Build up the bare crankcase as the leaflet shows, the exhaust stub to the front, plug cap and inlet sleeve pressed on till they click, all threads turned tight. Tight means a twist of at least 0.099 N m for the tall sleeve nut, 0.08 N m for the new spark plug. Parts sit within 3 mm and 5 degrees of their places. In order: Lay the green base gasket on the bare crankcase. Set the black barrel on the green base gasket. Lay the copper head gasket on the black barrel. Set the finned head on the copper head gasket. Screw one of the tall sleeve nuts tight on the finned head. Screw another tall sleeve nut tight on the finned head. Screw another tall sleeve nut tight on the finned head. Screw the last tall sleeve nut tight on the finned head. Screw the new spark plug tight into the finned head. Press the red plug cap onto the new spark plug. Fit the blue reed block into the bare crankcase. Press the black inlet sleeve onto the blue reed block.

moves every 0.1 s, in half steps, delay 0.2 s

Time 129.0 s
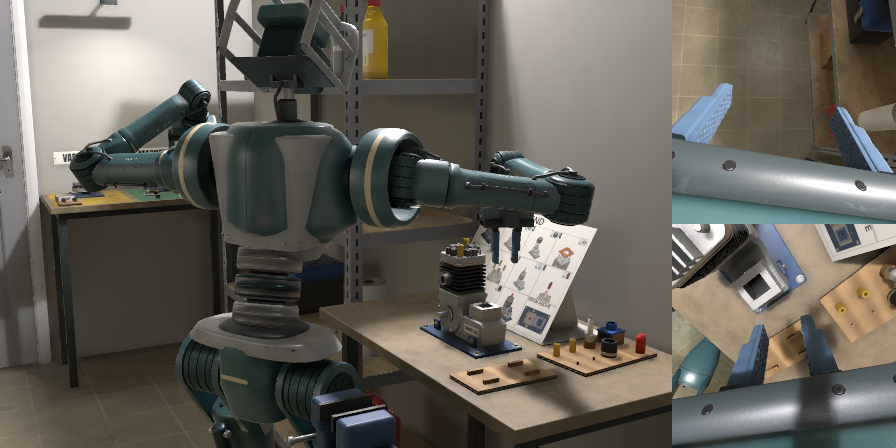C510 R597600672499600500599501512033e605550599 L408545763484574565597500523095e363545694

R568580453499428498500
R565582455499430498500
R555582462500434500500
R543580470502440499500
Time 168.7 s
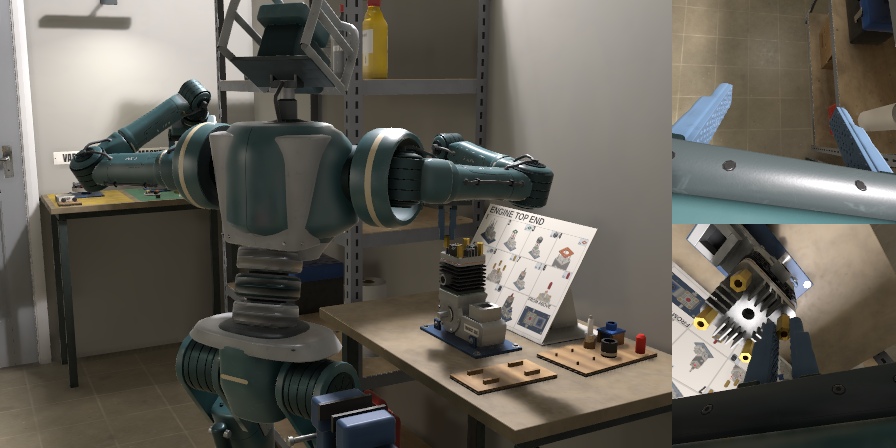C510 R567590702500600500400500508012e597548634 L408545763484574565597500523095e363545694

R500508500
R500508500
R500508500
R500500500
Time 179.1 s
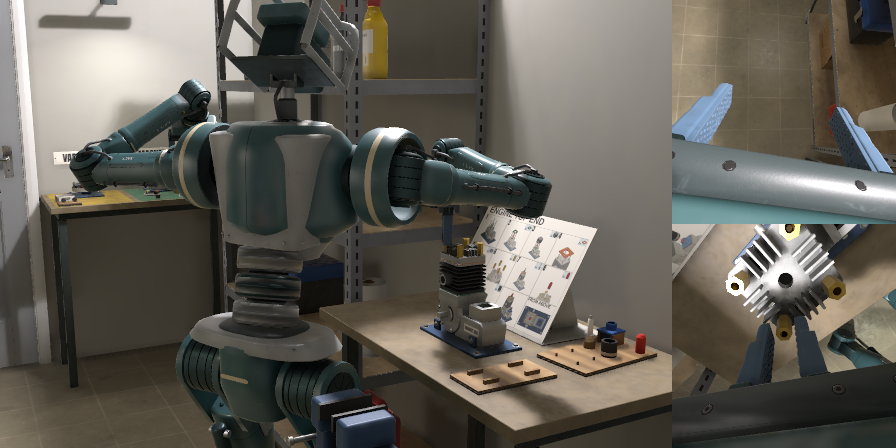C510 R567593702500600500515500401021e596552635 L408545763484574565597500523095e362545694

R500500500500382500500
R500500500499382498500
R500500500497382499500
R500500500498382501500
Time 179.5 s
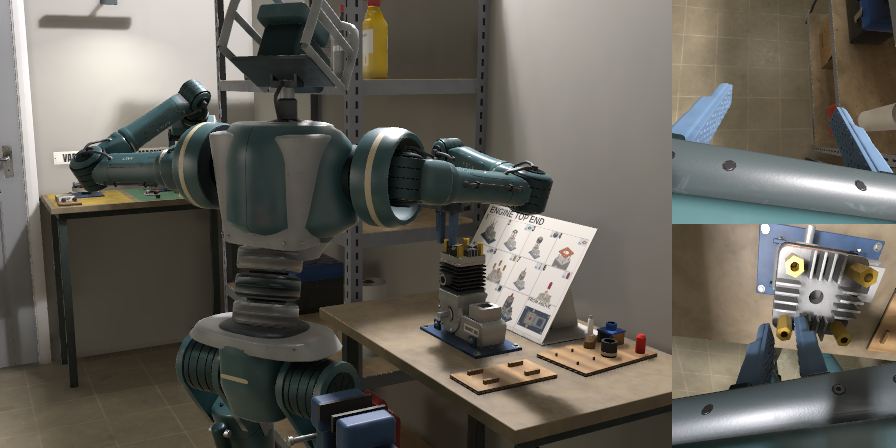C510 R567593702500600500579500439021e596551634 L408545763484574565597500523095e362545694

R500500500500382500500
R500500500500384500500
R500500500500384500500
R500500500500382500500
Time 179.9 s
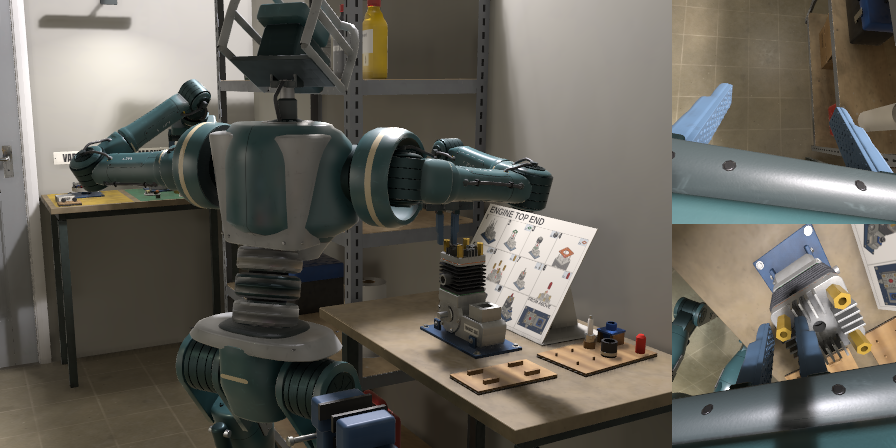C510 R567593702500600500598500521021e596549634 L408545763484574565597500523095e362545694

R500500500500382500500
R500500500500382500500
R500500500499382498500
R500500500499382498500
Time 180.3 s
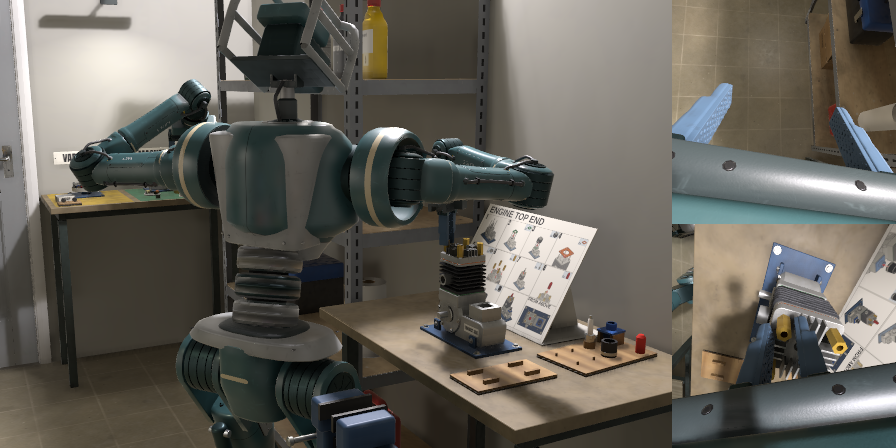C510 R567593702500600500547500588021e597548634 L408545763484574565597500523095e362545694

R500500500498384501500
R500500500498382501500
R500500500500382500500
R500500500500382500500
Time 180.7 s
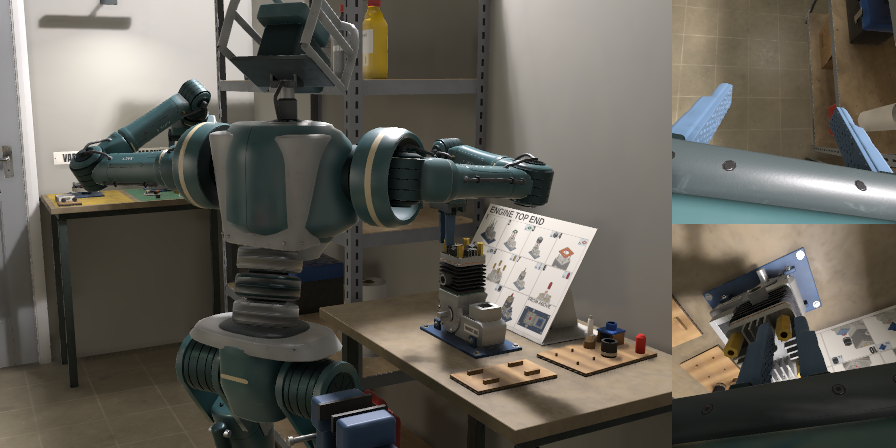C510 R567593702500600500463500593021e597547634 L408545763484574565597500523095e362545694

R500500500499390498487
R500500500499430498500
hold
hold
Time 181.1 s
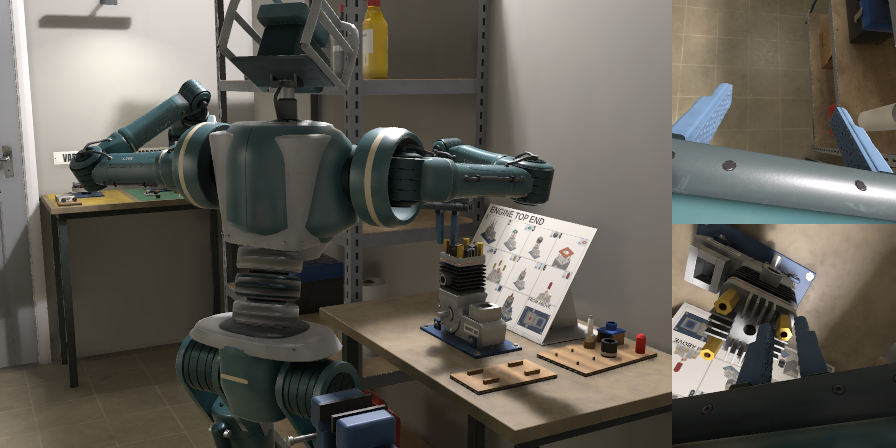C510 R567593702500600500406500534021e597546634 L408545763484574565597500523095e362545694

R500500500500508500500
R500500500501548502500
R500500500501592502500
R500500500500614500500
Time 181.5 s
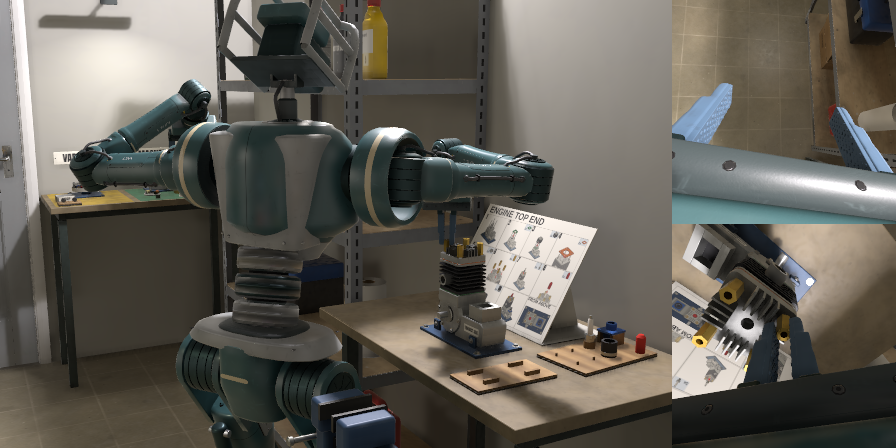C510 R567593702500600500403500525013e597546634 L408545763484574565597500523095e363545694

R500500500500618500500
R500500500500618500500
R500500500500618500500
R500500500502618499500e500500500
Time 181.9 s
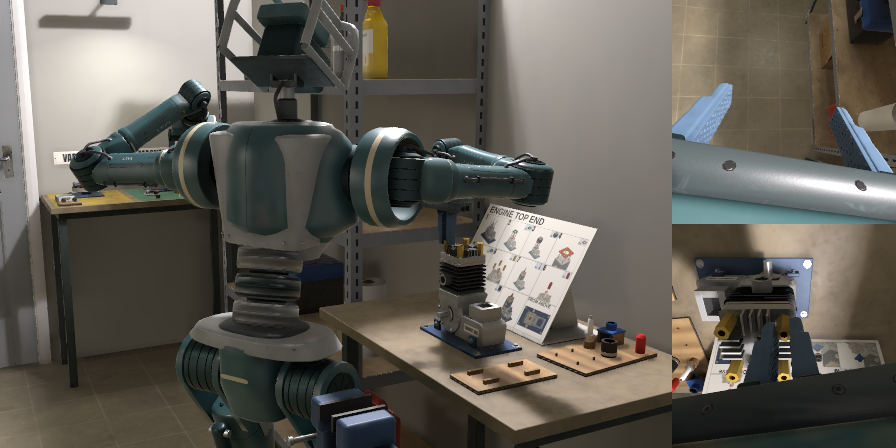C510 R567593702500600500457500590012e597547634 L408545763484574565597500523095e362545694

R500500500502618499500
R500500500503618501500
R500500500503618501500
R500500500500618500500
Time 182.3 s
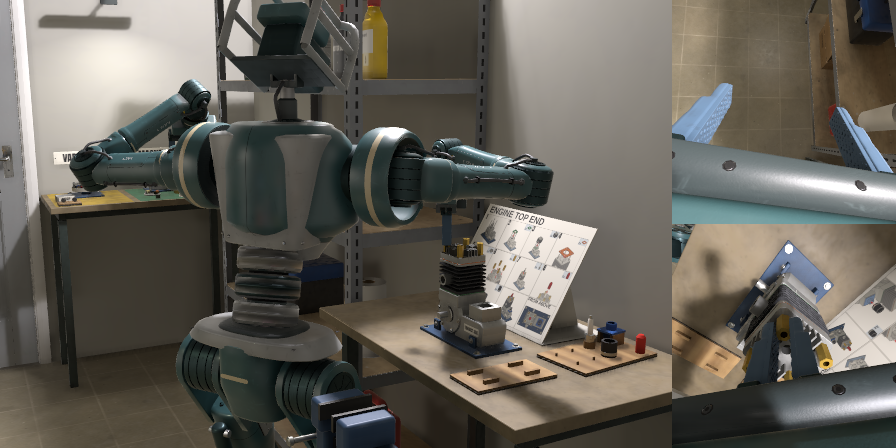C510 R567593702500600499531500595012e597548634 L408545763484574565597500523095e362545694

R500500500500618500500
R500500500500618500500
R500500500502618499500
R500500500502618499500
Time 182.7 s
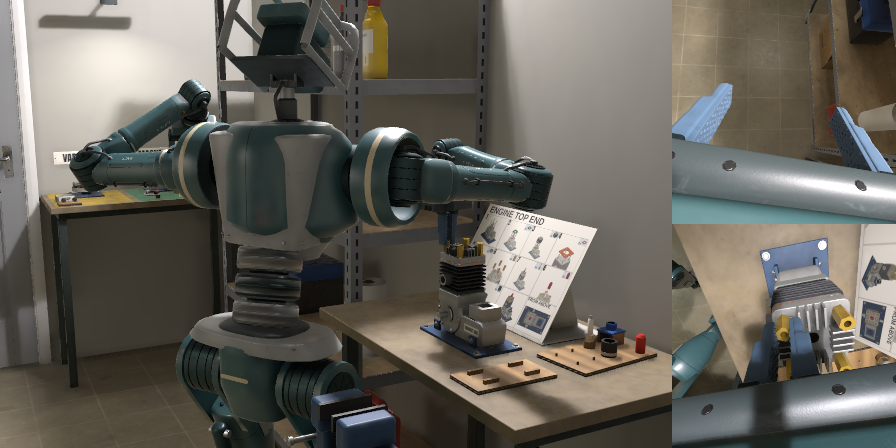C510 R567593702500600500593500537012e596549634 L408545763484574565597500523095e362545694

R500500500500618500500
R500500500501618502500
R500500500503618501500
R500500500500620500500
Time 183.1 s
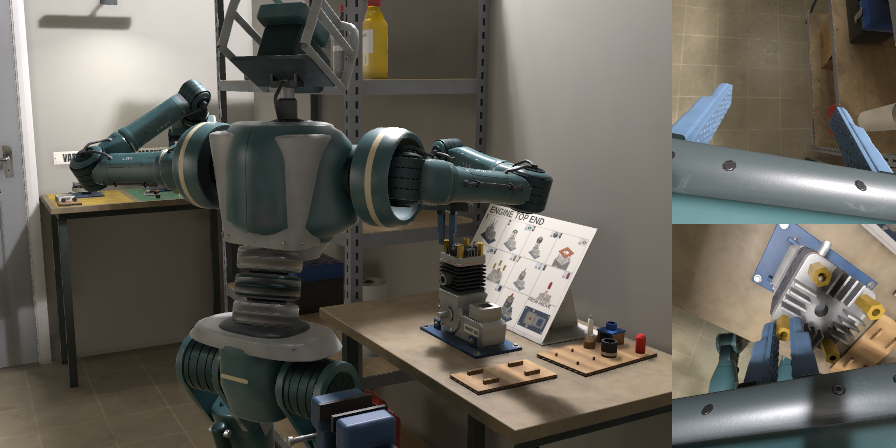C510 R567593702500600499588500453012e596551634 L408545763484574565597500523095e362545694

R500500500500618500500e499500503
R500500500500618500500
R500500500500618500500
R500500500502618499500
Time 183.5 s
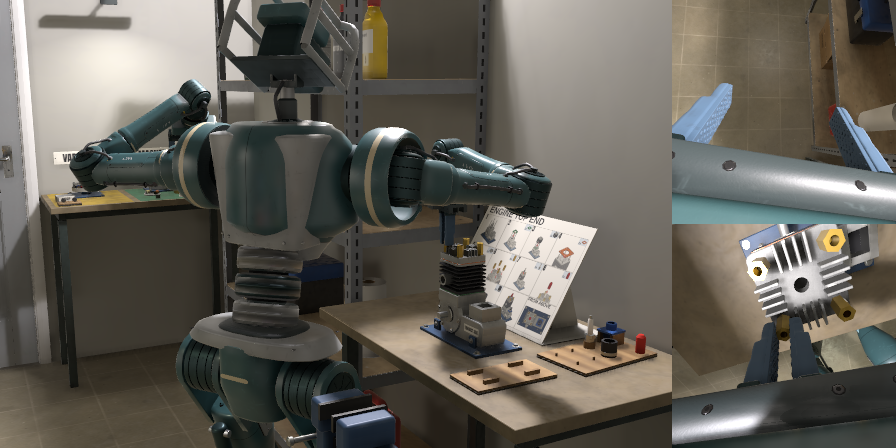C510 R567593702500600500521500402012e596552634 L408545763484574565597500523095e363545694

R500500500502610499510
R500500500500568500509
R500500500500514500500
R500500500500452500500
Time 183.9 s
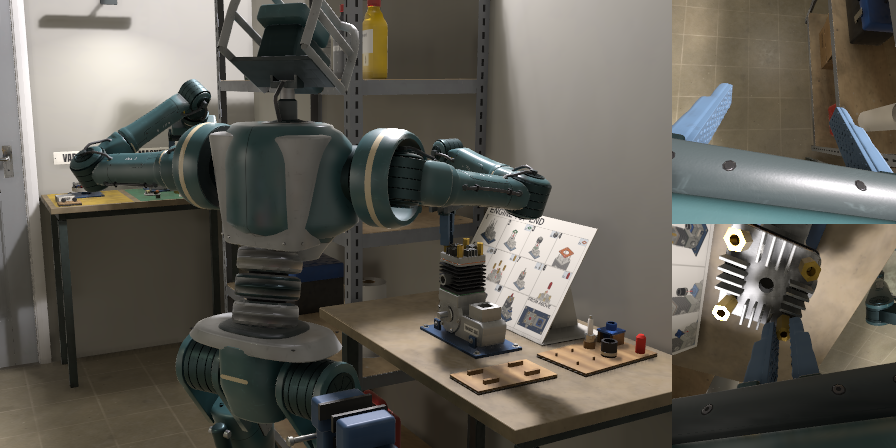C510 R567593702500600500435500424021e595554635 L408545763484574565597500523095e363545694

R500500500500406500500
R500500500500386500500
R500500500500384500500
R500500500500382500500
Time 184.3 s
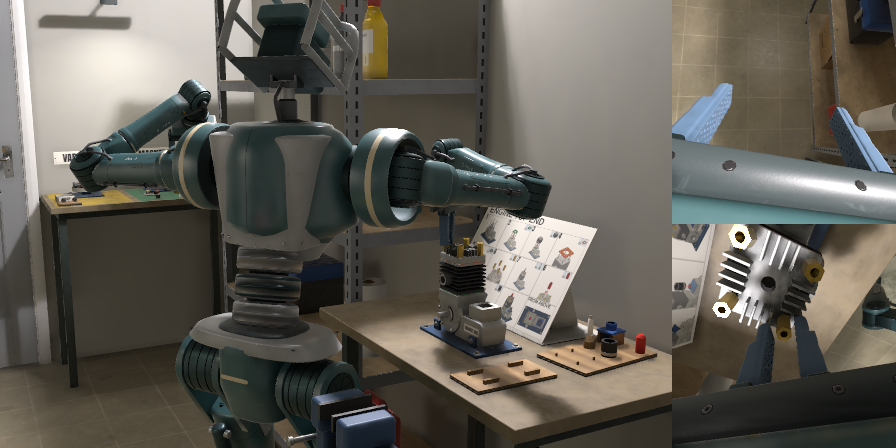C510 R567593702500600500462500407021e596553635 L408545763484574565597500523095e363545694

R500500500500382500500
R500500500499382498500
R500500500499382498500
R500500500498382501500
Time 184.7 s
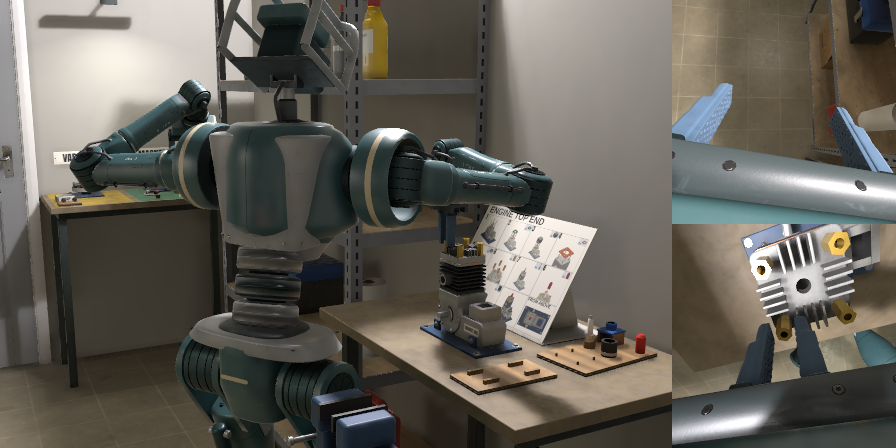C510 R567593702500600500555500417021e596551634 L408545763484574565597500523095e363545694

R500500500498384501500
R500500500500384500500
R500500500500382500500
R500500500500382500500
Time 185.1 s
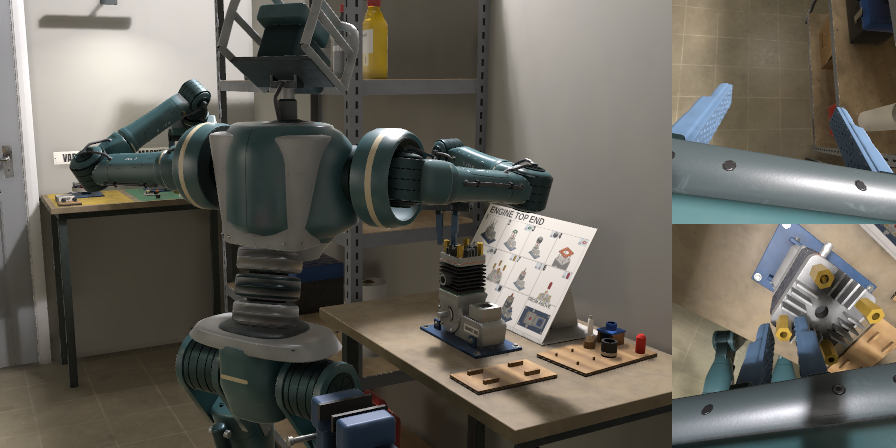C510 R567593702500600499597500477021e596550634 L408545763484574565597500523095e363545694

R500500500500382500500
R500500500500382500500
R500500500500382500500
R500500500499382498500
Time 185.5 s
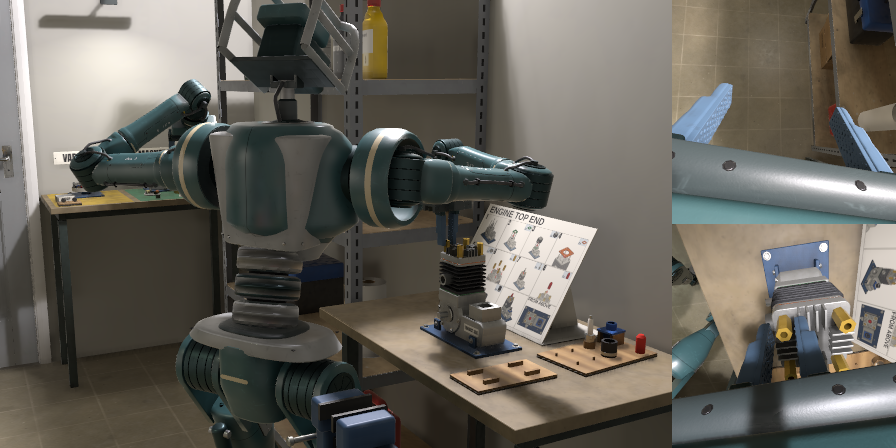C510 R567593702500600500580500560021e597548634 L408545763484574565597500523095e363545694

R500500500499382498500
R500500500500382500500
R500500500498382501500
R500500500498382501500
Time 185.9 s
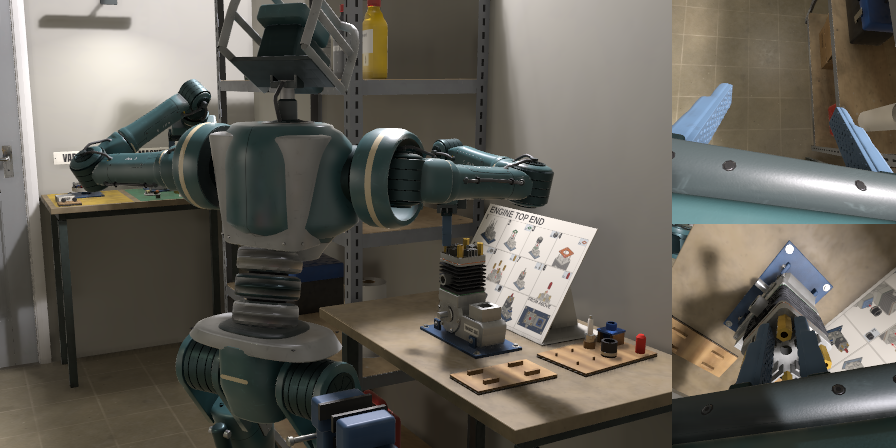C510 R567593702500600500506500600021e597547634 L408545763484574565597500523095e363545694

R500500500500382500500
R500500500500384500500
R500500500499392498487
R500500500500430500500
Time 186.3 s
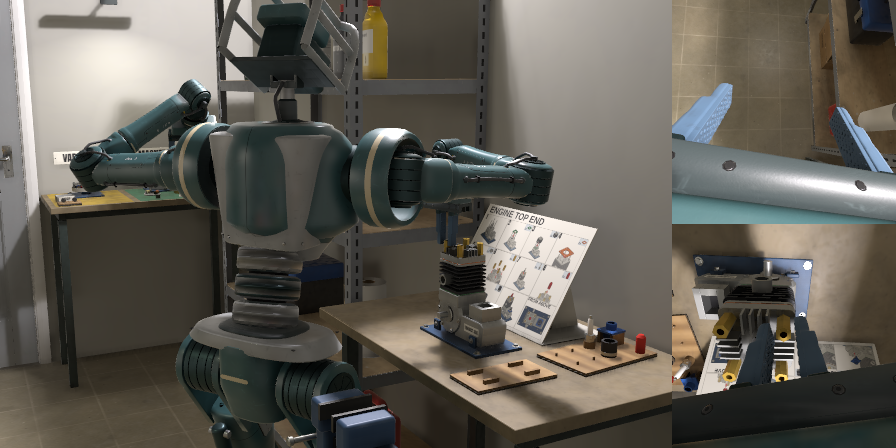C510 R567593702500600500427500569021e597547634 L408545763484574565597500523095e363545694

hold
R500500500500496500500
hold
hold
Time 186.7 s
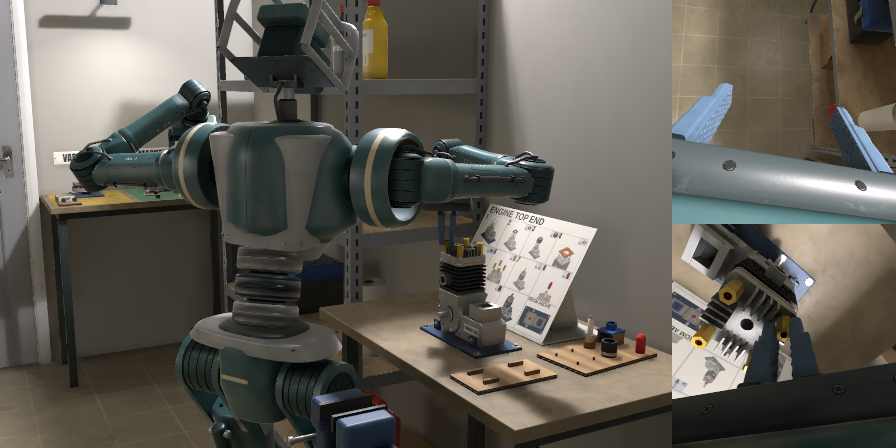C510 R567593702500600500403500523013e597546634 L408545763484574565597500523095e363545694

R500500500500548500500
R500500500500598500500
R500500500500618500500
R500500500500618500500
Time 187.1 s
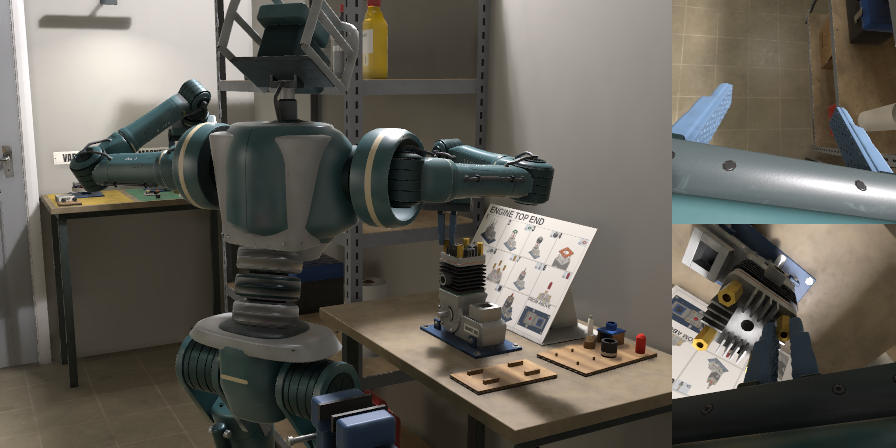C510 R567593702500600500406500535013e597546634 L408545763484574565597500523095e363545694

R500500500500618500500
R500500500502618499500
R500500500502618499500
R500500500500618500500e500498500
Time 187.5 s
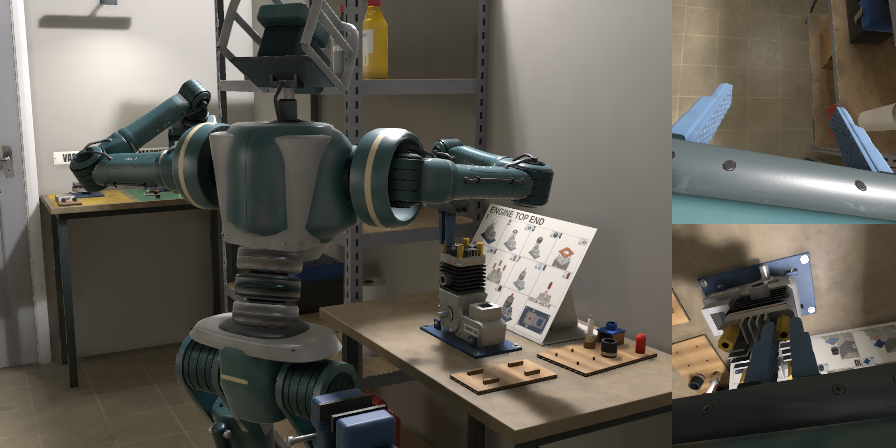C510 R567593702500600499477500597013e597548634 L408545763484574565597500523095e363545694

R500500500501618502500
R500500500503618501500
R500500500502620499500
R500500500500618500500
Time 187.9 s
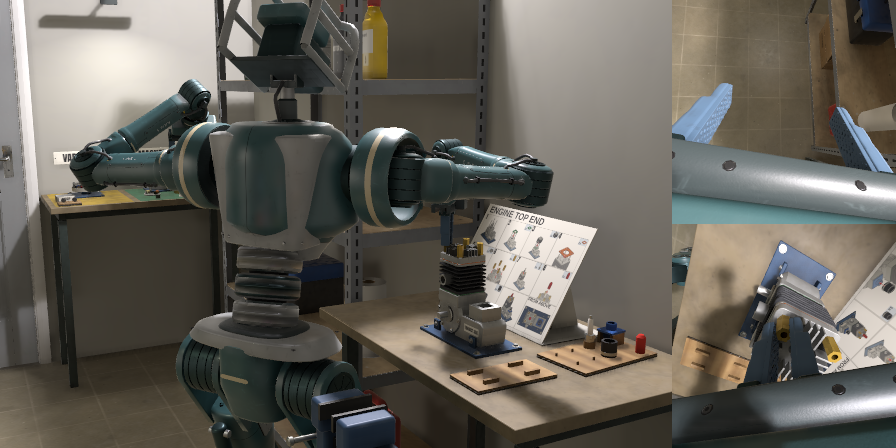C510 R567594702500600500560500580013e597548634 L408545763484574565597500523095e363545694

R500500500500618500500
R500500500500618500500
R500500500500618500500
R500500500502618499500
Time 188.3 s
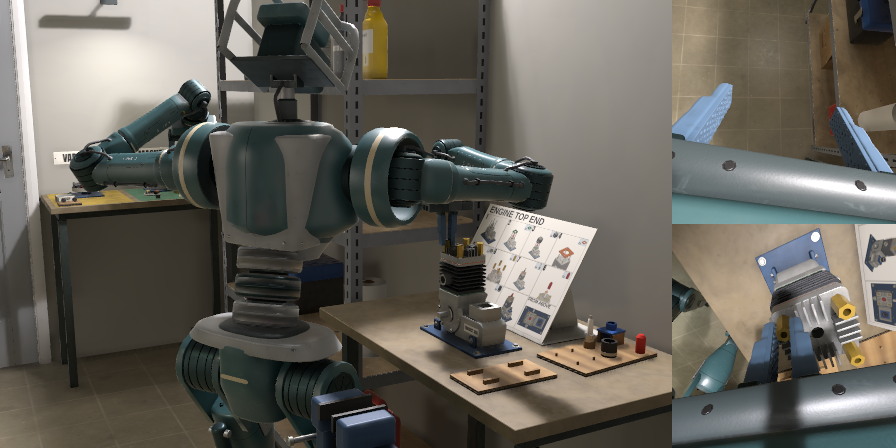C510 R567594702500600500599500517012e596549634 L408545763484574565597500523095e363545694

R500500500502618499500
R500500500500620500500
R500500500501618502500
R500500500503618501500
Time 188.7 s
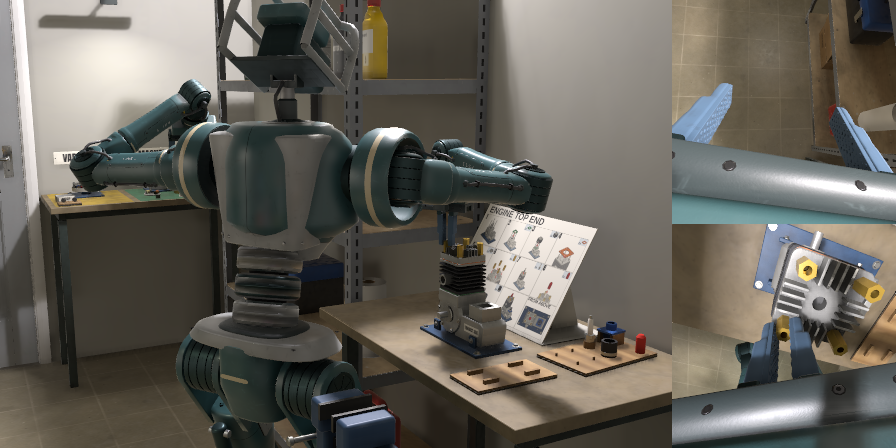C510 R567594702500600500576500435012e596551634 L408545763484574565597500523095e363545694

R500500500500618500500
R500500500500618500500
R500500500500618500500
R500500500500610500510
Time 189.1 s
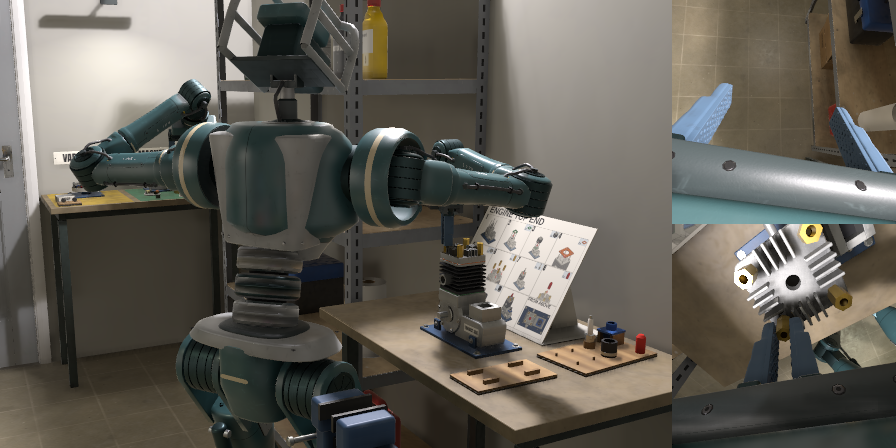C510 R567594702500600500499500400012e596553634 L408545763484574565597500523095e363545694

R500500500502568499509
R500500500500516500500
R500500500500454500500
R500500500500406500500
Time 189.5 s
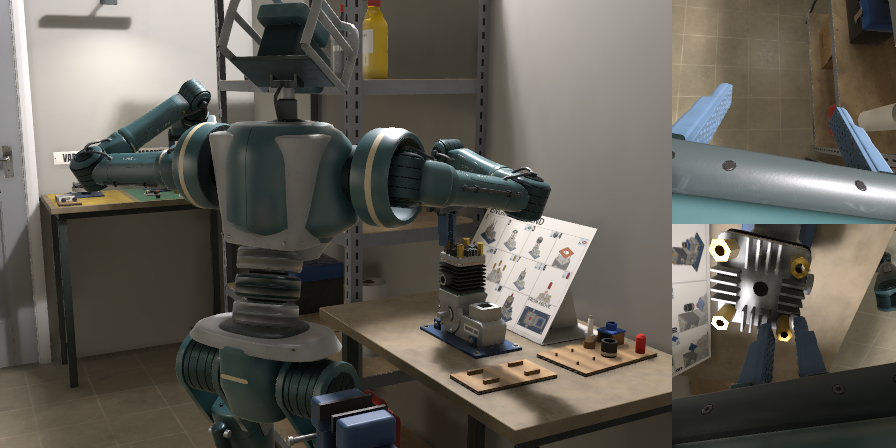C510 R567594702500600500433500426021e595554635 L408545763484574565597500523095e363545694

R500500500500386500500
R500500500500382500500
R500500500500382500500
R500500500499382498500
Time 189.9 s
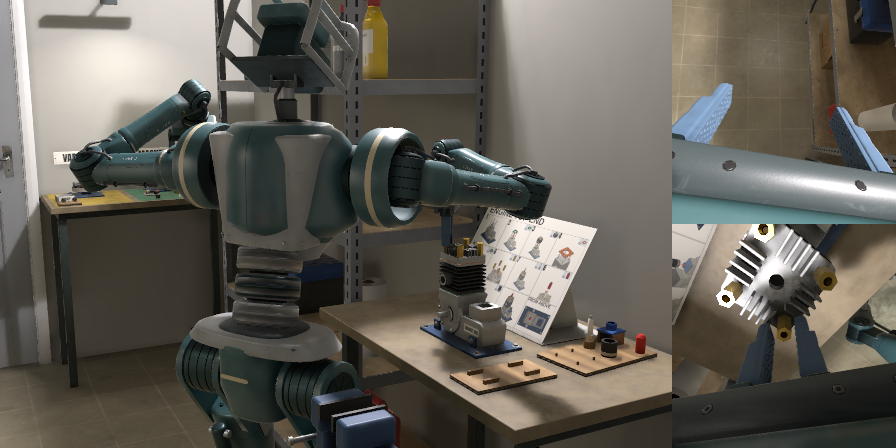C510 R567594702500600500482500402021e596553634 L408545763484574565597500523095e363545694

R500500500499382498500
R500500500498382501500
R500500500498384501500
R500500500500384500500
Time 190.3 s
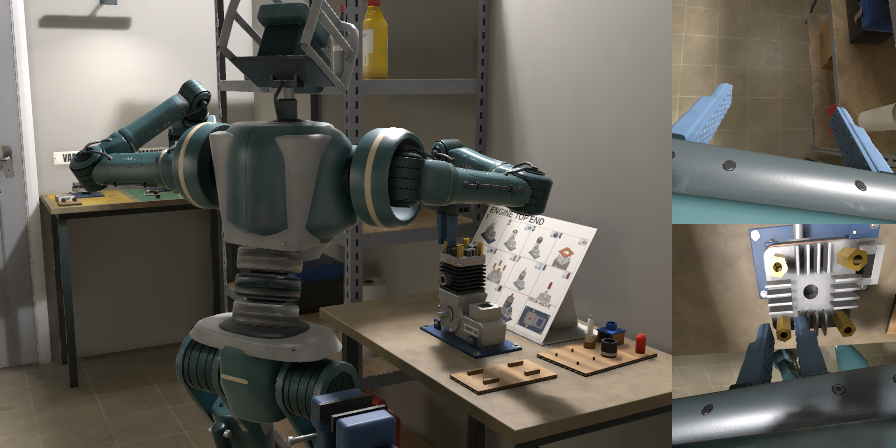C510 R567594702500600500564500423021e596551634 L408545763484574565597500523095e363545694

R500500500500382500500
R500500500500382500500
R500500500500382500500
R500500500500382500500
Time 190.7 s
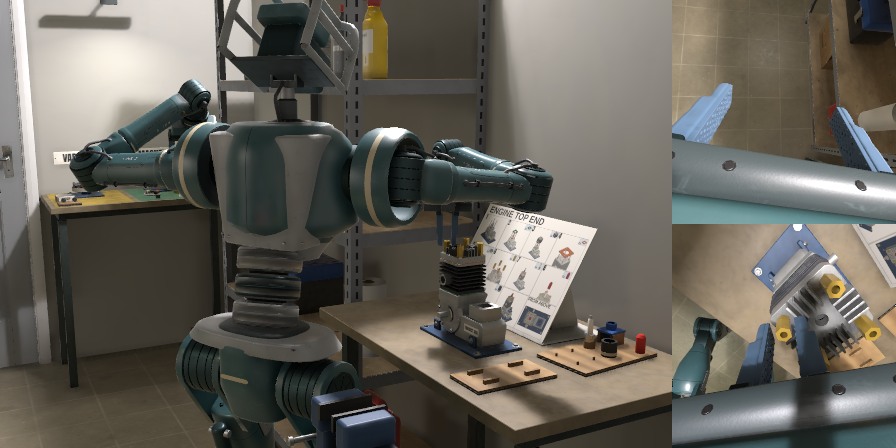C510 R567594702500600500600500499021e596550634 L408545763484574565597500523095e363545694

R500500500500382500500
R500500500500382500500
R500500500499382498500
R500500500499382498500
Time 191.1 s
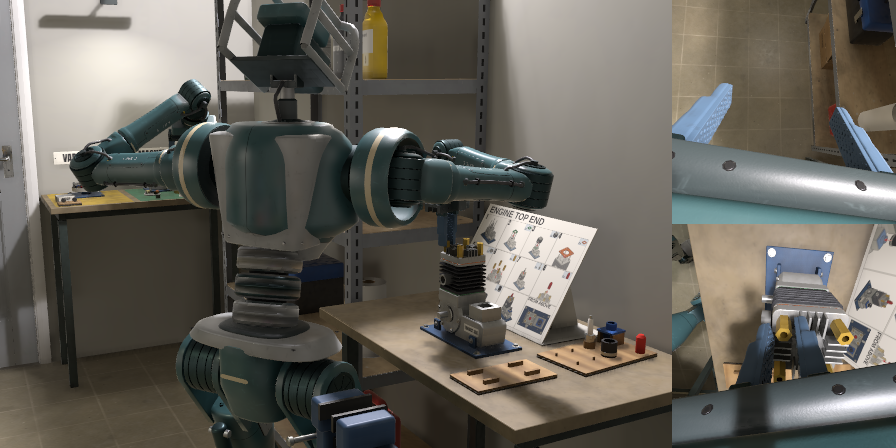C510 R567594702500600500566500576021e597549634 L408545763484574565597500523095e363545694

R500500500500382500500
R500500500498382501500
R500500500498382501500
R500500500500382500500
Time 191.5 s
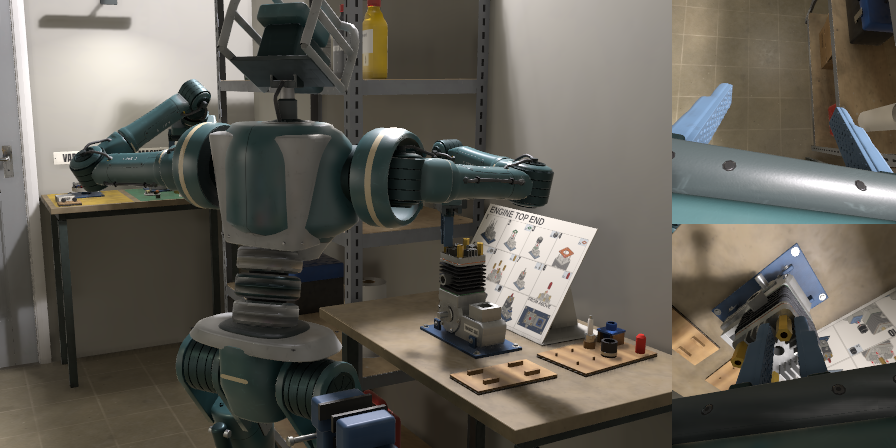C510 R567594702500600500484500599021e597547634 L408545763484574565597500523095e363545694

R500500500500382500500
R500500500499392498487
R500500500500430500500
hold
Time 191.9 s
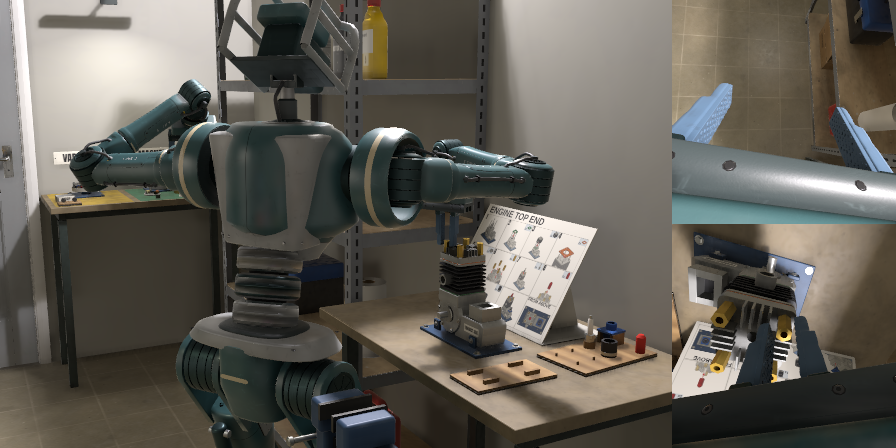C510 R567594702500600500414500552021e597546634 L408545763484574565597500523095e363545694

R500500500500496500500
hold
hold
R500500500500546500496
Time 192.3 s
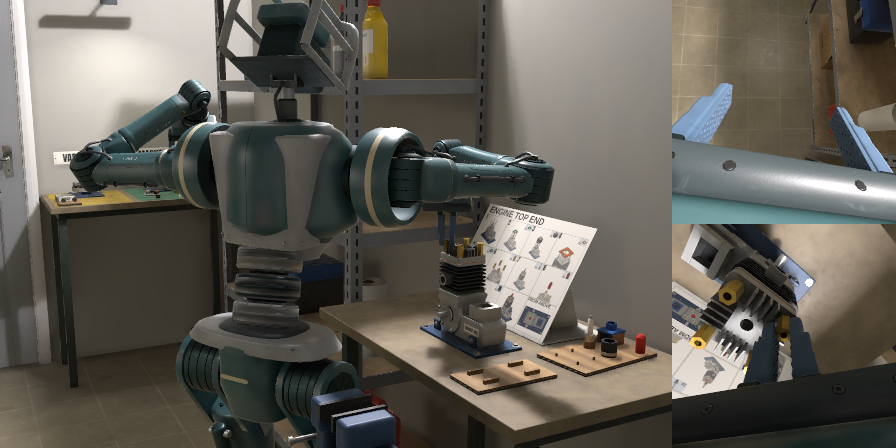C510 R567594702500600500403500523013e597546634 L408545763484574565597500523095e363545694

R500500500500590500500
R500500500500608500500
R500500500500610500500
R500500500500610500500
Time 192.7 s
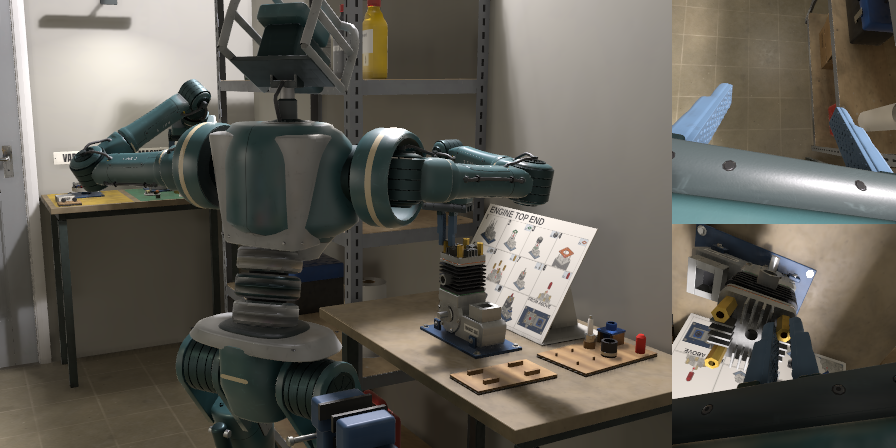C510 R567594702500600500420500561013e597547634 L408545763484574565597500523095e363545694

R500500500502608499500e499498503
R500500500502608499500
R500500500500608500500
R500500500501610502500
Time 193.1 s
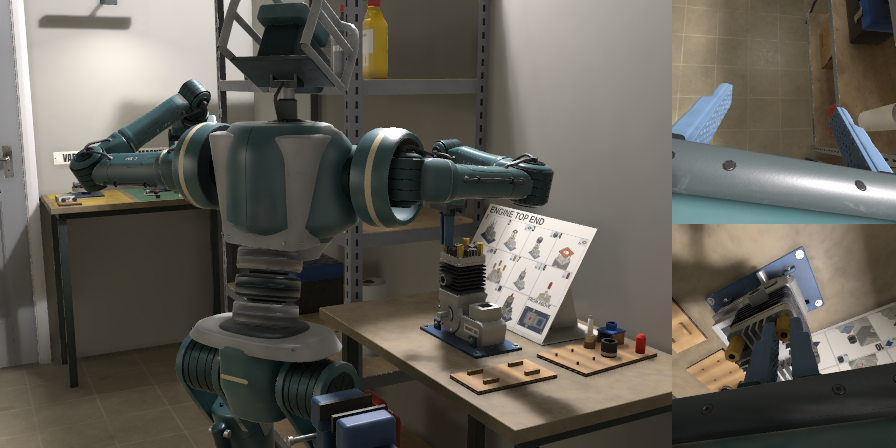C510 R567594702500600500489500599013e597547634 L408545763484574565597500523095e363545694

R500500500503610501500
R500500500502608499500
R500500500500610500500
R500500500500610500500
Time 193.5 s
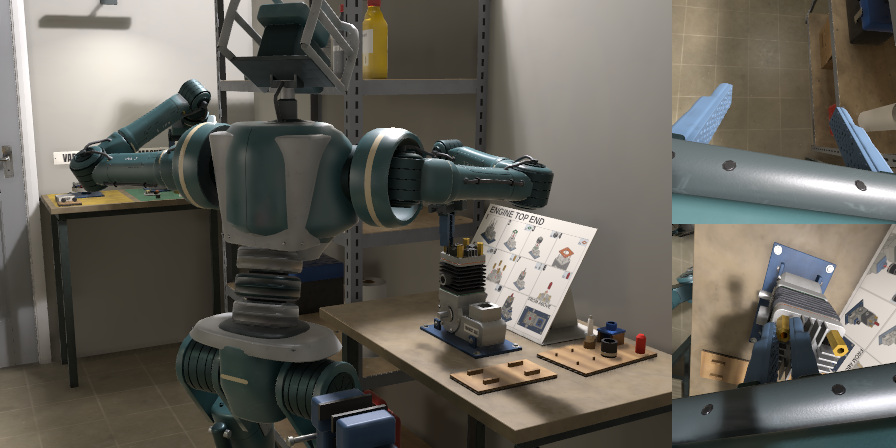C510 R567594702500600500564500577012e597548634 L408545763484574565597500523095e363545694

R500500500500608500500
R500500500502608499500
R500500500502610499500
R500500500500610500500
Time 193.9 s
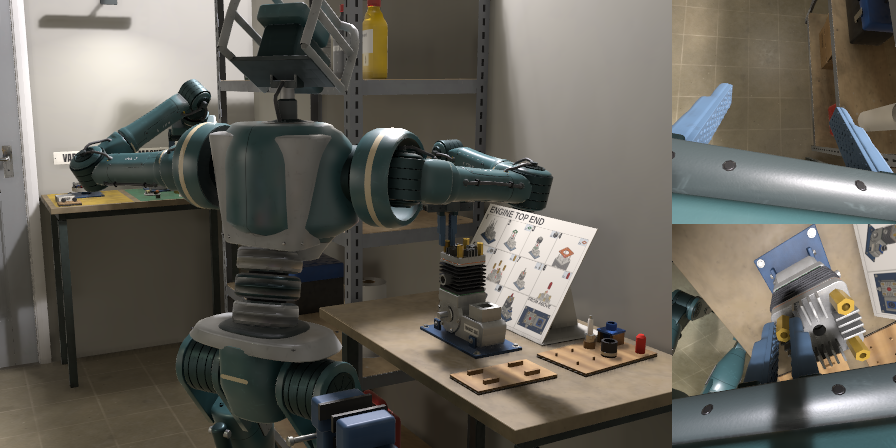C510 R567594702500600499600500508012e596549634 L408545763484574565597500523095e363545694

R500500500500604500500
R500500500500578500500
R500500500502554499500
R500500500500488500500
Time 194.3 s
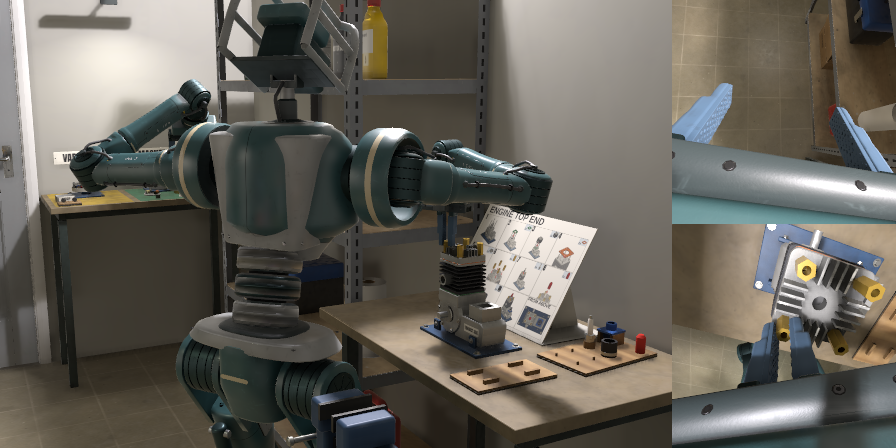C510 R567594702500600500577500437013e596551634 L408545763484574565597500523095e363545694

hold
hold
hold
hold
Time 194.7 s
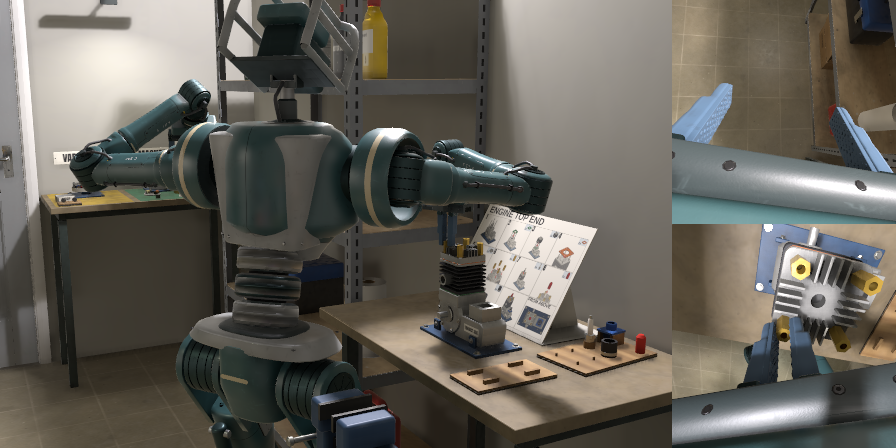C510 R567594702500600500577500436013e596551634 L408545763484574565597500523095e363545694

R500500500500508500500
R500500500500514500500
hold
hold
R500500500500504500512
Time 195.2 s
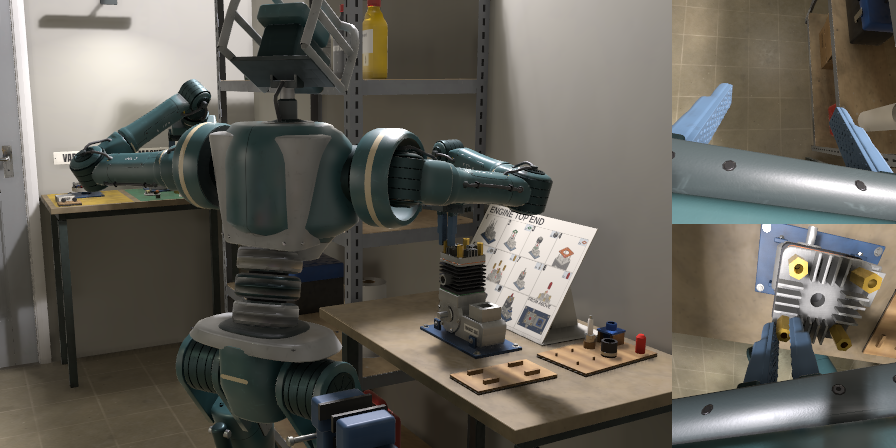C510 R567594702500600500574500433013e596551634 L408545763484574565597500523095e363545694

hold
hold
hold
R502498499500498500500
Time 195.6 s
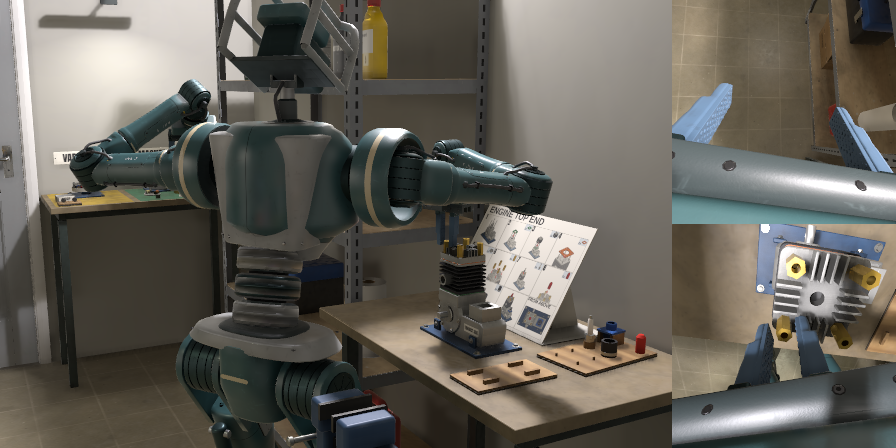C510 R567594702500600500573500431025e596551634 L408545763484574565597500523095e363545694

R507482496500496500500
R518468491500490500500
R547470477500474500500
R576480465500458500508
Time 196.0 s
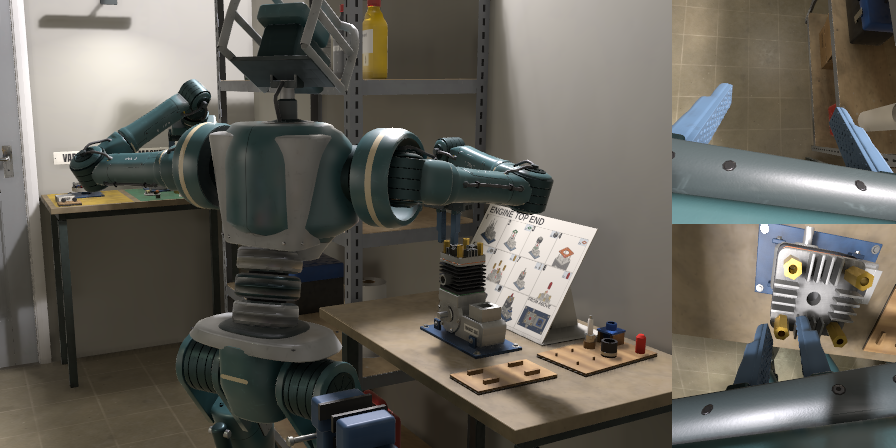C510 R568591702500600500574500433025e596551634 L408545763484574565597500523095e363545694

R594486456500450500500
R599490451500448500500
R601494451499446498500
R601500452499446498500
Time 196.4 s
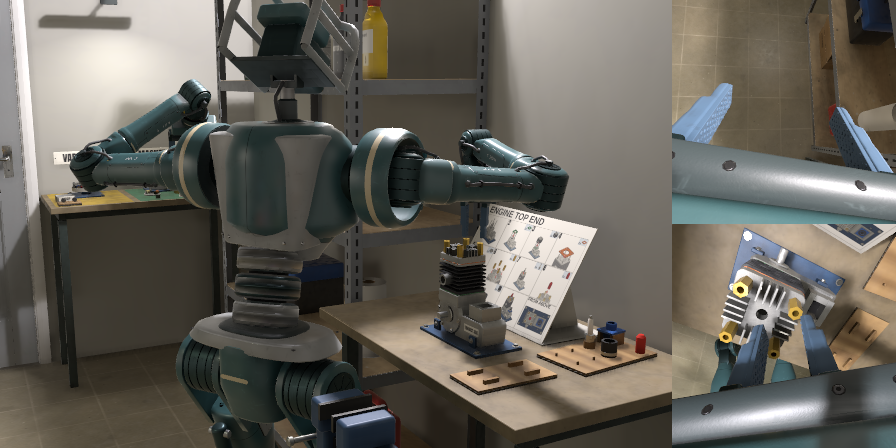C510 R585587694500600500591500458033e601548625 L408545763484574565597500523095e363545694

R600512453500446500500
R599526456500446500500
R596540460500446500500
R592550461499446498500
